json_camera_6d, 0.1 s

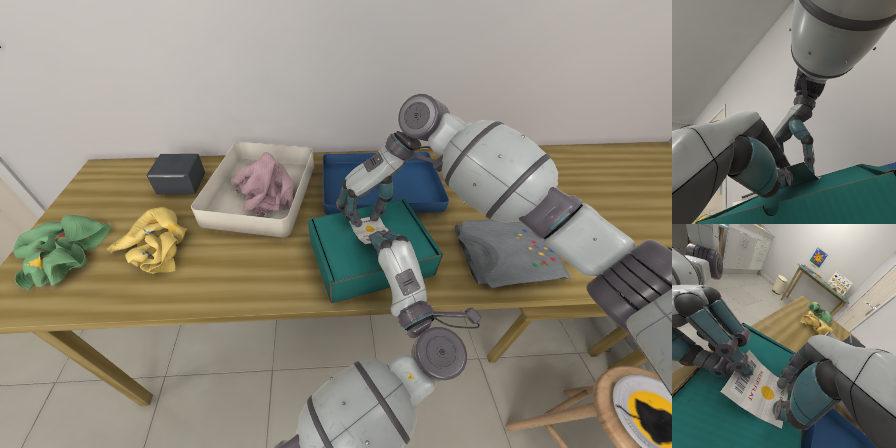R 70 -18 763, 3 69 72, -98 17 -12, 20, tips 22 37 153, 30 78 155, 6 78 154. L 95 35 697, -27 -36 90, 32 84 43, 0, tips 22 -49 152, 25 -64 155, 9 -56 79. Base. Head -5 46. Camera 1436, 0 -70 -72
{"right": {"position": [0.070, -0.018, 0.763], "rotation": [0.206, 0.703, -0.680, -0.978, 0.167, -0.124], "gripper": 0.020, "thumb": [0.022, 0.037, 0.153], "index": [0.030, 0.078, 0.155], "middle": [0.006, 0.078, 0.154]}, "left": {"position": [0.095, 0.035, 0.697], "rotation": [0.911, -0.398, 0.111, 0.317, 0.845, 0.432], "gripper": 0.000, "thumb": [0.022, -0.049, 0.152], "index": [0.025, -0.064, 0.155], "middle": [0.009, -0.056, 0.079]}, "base": [0.000, 0.000, 0.000], "head": [-0.082, 0.798]}

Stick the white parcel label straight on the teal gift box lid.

{"right": {"position": [0.071, -0.010, 0.770], "rotation": [0.206, 0.703, -0.680, -0.978, 0.165, -0.126], "gripper": 0.020, "thumb": [0.022, 0.038, 0.152], "index": [0.030, 0.078, 0.154], "middle": [0.006, 0.078, 0.155]}, "left": {"position": [0.095, 0.035, 0.696], "rotation": [0.911, -0.398, 0.110, 0.317, 0.844, 0.432], "gripper": 0.001, "thumb": [0.023, -0.057, 0.150], "index": [0.027, -0.056, 0.152], "middle": [0.009, -0.056, 0.079]}, "base": [0.000, 0.000, 0.001], "head": [-0.079, 0.799]}
